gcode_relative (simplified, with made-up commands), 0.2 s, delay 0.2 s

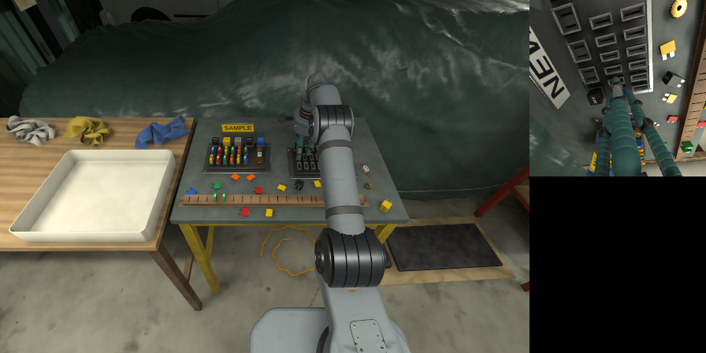R 751 21 66, 10 0 -99, -86 -50 -9, 34. Base. Head 0 49. Camera 16 169 755, 66 0 -75, 0 -100 0

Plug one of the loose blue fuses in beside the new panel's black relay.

G91 G1 X0.9 Y-0.4 Z-5.1 A0.2 B0.1 C0.0 S25.2
